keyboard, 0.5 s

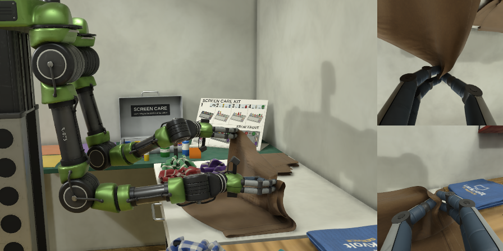R 243 396 1202, 99 6 -9, -9 -1 -100, 0, tips 0 -14 143, 12 1 147, -12 1 145. L 167 296 1542, 98 13 14, -14 0 99, 0, tips 0 7 145, 12 -6 145, -12 -3 147. Base. Camera 1326, 0 17 99, 100 2 0

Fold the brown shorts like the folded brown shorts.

R> d25 r17 w4 e1 l3 L> d49 r29 w6 i1 l6
